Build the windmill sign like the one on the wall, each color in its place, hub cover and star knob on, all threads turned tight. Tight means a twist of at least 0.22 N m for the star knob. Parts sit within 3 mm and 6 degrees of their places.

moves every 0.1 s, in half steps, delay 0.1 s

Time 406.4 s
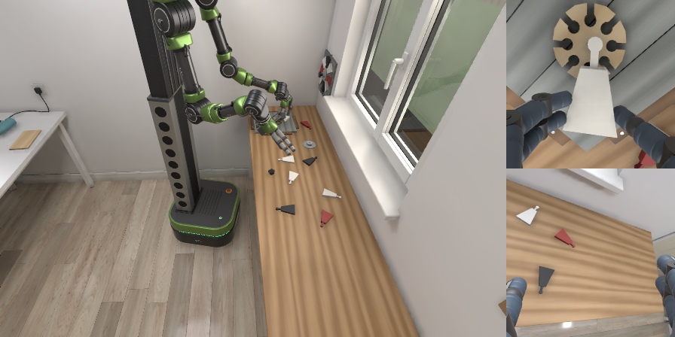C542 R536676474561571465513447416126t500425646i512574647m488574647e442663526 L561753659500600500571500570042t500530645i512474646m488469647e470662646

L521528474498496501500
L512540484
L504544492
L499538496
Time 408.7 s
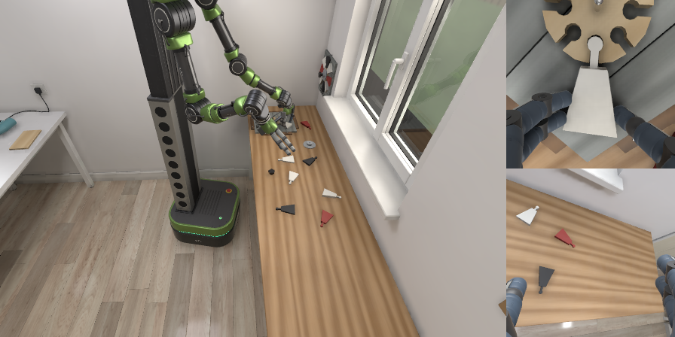C542 R536676474561571465513447416126t500425646i512574647m488574647e442663526 L565764654500600499569501572042t500530645i512474646m488469647e483657644

hold
hold
hold
L498500501
L498502501t500494499i500505500m500506499
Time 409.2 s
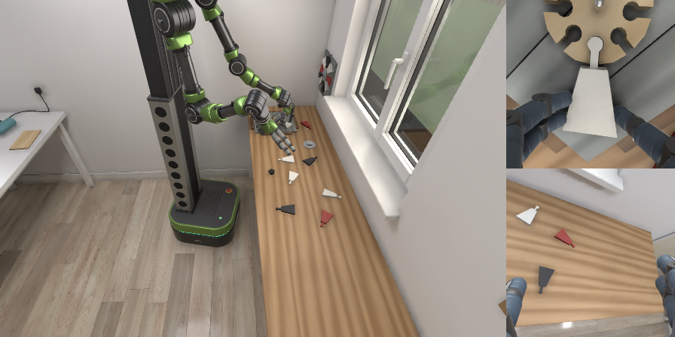C542 R536676474561571465513447416126t500425646i512574647m488574647e442663526 L565764654500600499569501572042t500530645i512474646m488469647e483657644

L498504501t500498500i500502500m500502500
L498504501t500501500i500499500m500499500
Lt500502500i500498500m500498500
L498498501t500503500i500497500m500497500
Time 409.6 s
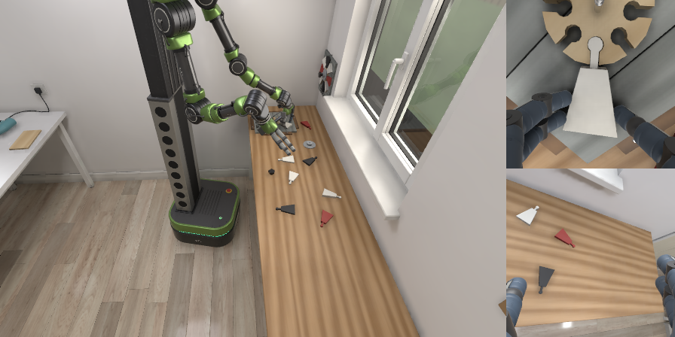C542 R536676474561571465513447416126t500425646i512574647m488574647e442663526 L565765654500600499569501572044t500531645i512473647m488468647e483657644

L498484501t500504500i500496500m500496500
L499468498t500503500i500494500m500498500
L498448488504504494500
L495434470508508487500t500503500i500494500m500498500
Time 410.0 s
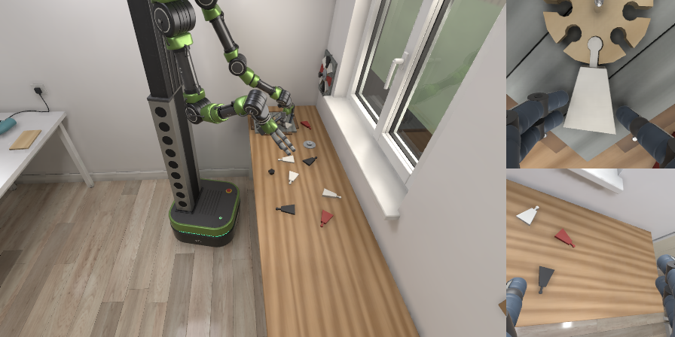C542 R536676474561571465513447416126t500425646i512574647m488574647e442663526 L565764654500600499569501572050t500534645i512470647m488465647e482658644

L492438437517516474500t500505500i500494500m500496500
L490454409523524461500i500495500
L489472380530532450500t500503500
L487482361537536444500
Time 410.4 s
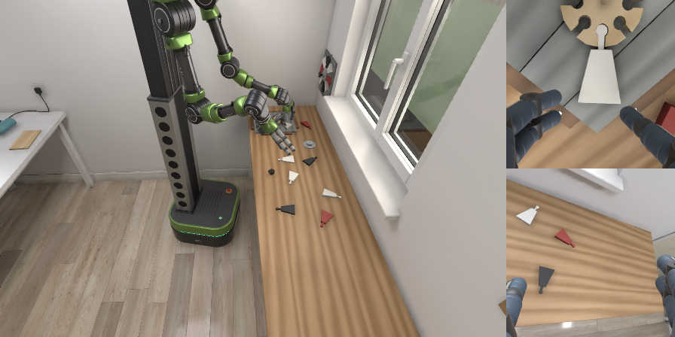C542 R536676474561571465513447416126t500425646i512574647m488574647e442663526 L565755649508600504572492568059t500538645i512463647m488463647e470662642

L489480348544538442500
L489472342546540441500
L492452339548540447500
L492436337547540456500
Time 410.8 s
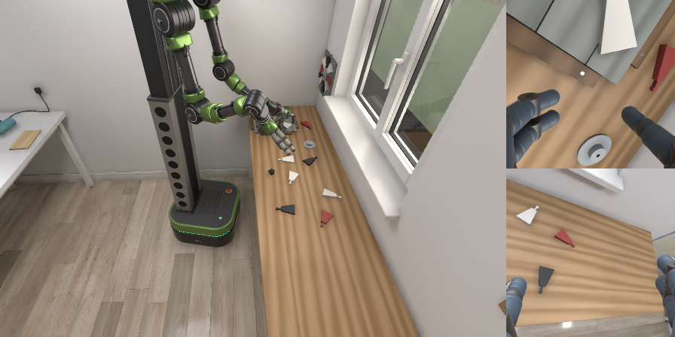C542 R536676474561571465513447416126t500425646i512574647m488574647e442663526 L564751626541589522576454546062t500540645i512461647m488461647e463663637

L493418336541538472500
L492408337536536486500
L494400338530534503500
L493396341526532515500
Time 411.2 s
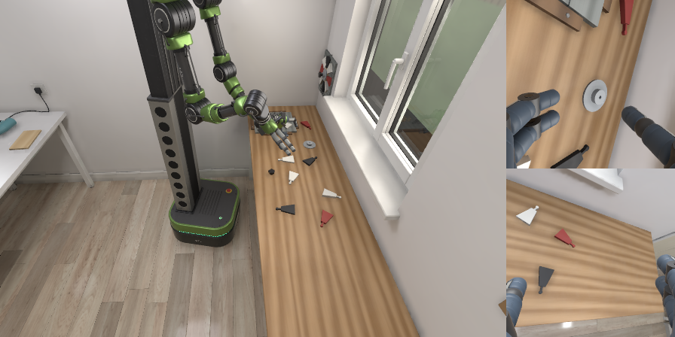C542 R536676474561571465513447416126t500425646i512574647m488574647e442663526 L564740601562573530571432517062t500540645i512461647m488461647e465661629

L496396344518532530500
L497396348510532543500
L499398353499534555500
L500400355492536566500
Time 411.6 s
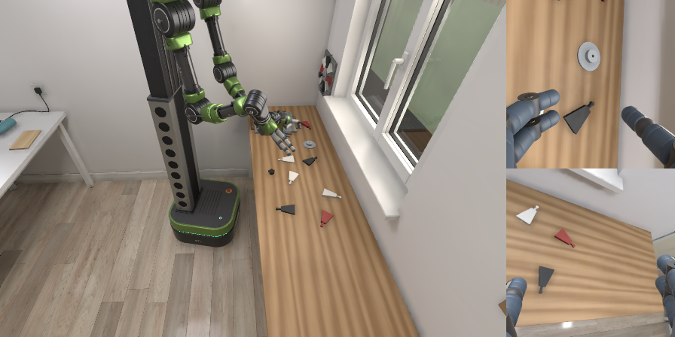C542 R536676474561571465513447416126t500425646i512574647m488574647e442663526 L563725576558576529580440497062t500540645i512461647m488461647e466660622

L501404355487538569500
L502412356483540573500
L501424359478540570500
L500440370477538566500
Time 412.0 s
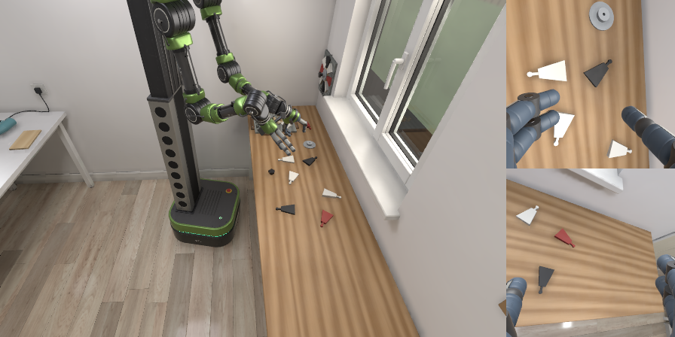C542 R536676474561571465513447416126t500425646i512574647m488574647e442663526 L563711554532593517594471483062t500540645i512461647m488461647e473655613

L500456395479532553500
L499470425483524539500
L497482457489514525500
hold
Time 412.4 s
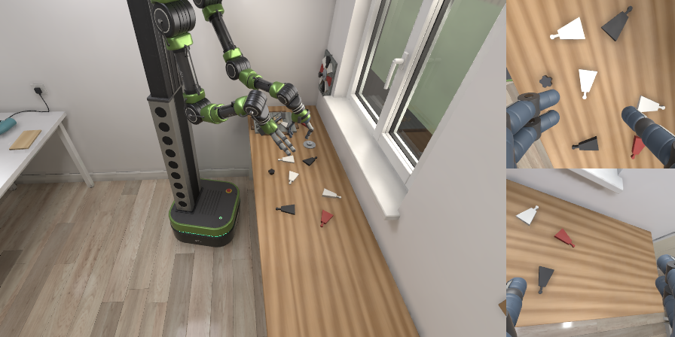C542 R536676474561571465513447416126t500425646i512574647m488574647e442663526 L562703535503600504594498467062t500540645i512461647m488461647e485645603

hold
hold
L499498503
hold
